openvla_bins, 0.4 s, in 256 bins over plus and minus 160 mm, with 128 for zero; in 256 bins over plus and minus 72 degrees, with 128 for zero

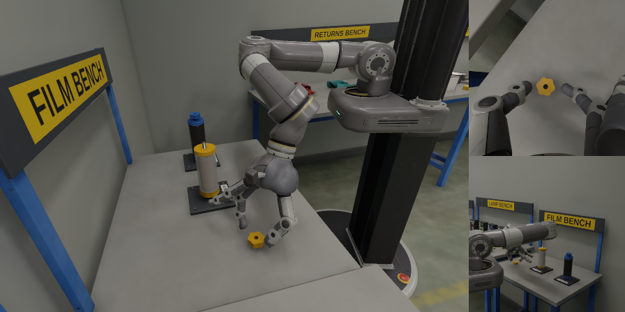R 52 166 566, -25 95 20, -74 -32 59, 53, tips 0 -39 176, 30 124 158, 0 37 178, -30 124 158. Base. Camera 462, -5 -88 -47

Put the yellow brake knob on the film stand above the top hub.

128 135 131 128 128 128 90 128 128 128 128 128 128 128 128 128 128 128 128 128 128 128
